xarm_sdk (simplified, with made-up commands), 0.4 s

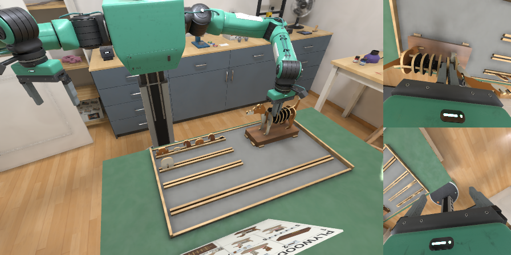R 427 -348 391, -1 0 -100, -39 -92 0, 110. L 478 476 165, 0 0 -100, 1 -100 0, 6. Base. Camera 1040 -106 687, -74 23 -64, 32 95 -3
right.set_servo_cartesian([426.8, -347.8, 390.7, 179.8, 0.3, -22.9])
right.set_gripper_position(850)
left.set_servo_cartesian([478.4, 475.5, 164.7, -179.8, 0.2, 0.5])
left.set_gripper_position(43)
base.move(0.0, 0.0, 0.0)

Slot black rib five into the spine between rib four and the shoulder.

right.set_servo_cartesian([426.8, -347.9, 390.7, 179.9, 0.3, -22.9])
left.set_servo_cartesian([478.6, 475.6, 154.8, -179.8, 0.2, 0.5])
left.set_gripper_position(1)
